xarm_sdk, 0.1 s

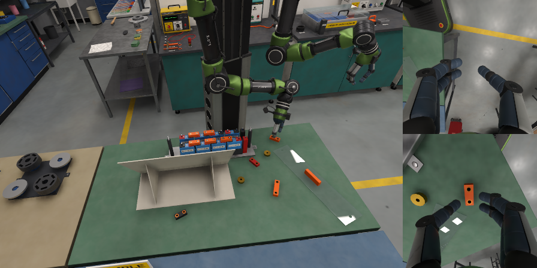R 263 67 52, 0 0 -100, -54 84 0, 33, tips 0 -26 146, 12 25 146, -12 25 146. L 338 441 266, 0 0 -100, 31 95 0, 29, tips 0 24 145, 12 -22 146, -12 -22 146. Base. Camera 862 -603 859, -67 28 -69, 45 89 -7
right.set_servo_cartesian([262.6, 66.9, 52.3, -179.8, -0.2, -147.4])
right.set_gripper_position(225)
right.move_thumb(0.0, -25.9, 145.5)
right.move_index(11.5, 24.6, 146.3)
right.move_middle(-11.5, 24.5, 146.4)
left.set_servo_cartesian([338.0, 441.5, 265.9, -179.8, 0.0, 162.0])
left.set_gripper_position(195)
left.move_thumb(0.0, 23.8, 145.4)
left.move_index(11.5, -22.1, 146.2)
left.move_middle(-11.5, -22.5, 146.3)
base.move(0.0, 0.0, 0.0)

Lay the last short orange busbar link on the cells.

right.set_servo_cartesian([262.3, 65.6, 43.8, -180.2, 0.3, -148.9])
right.set_gripper_position(215)
right.move_thumb(0.0, -24.0, 145.5)
right.move_index(11.5, 22.6, 146.3)
right.move_middle(-11.5, 22.6, 146.3)
left.set_servo_cartesian([338.0, 441.6, 265.9, -179.8, 0.1, 162.0])
left.move_index(11.5, -22.0, 146.2)
left.move_middle(-11.5, -22.6, 146.2)
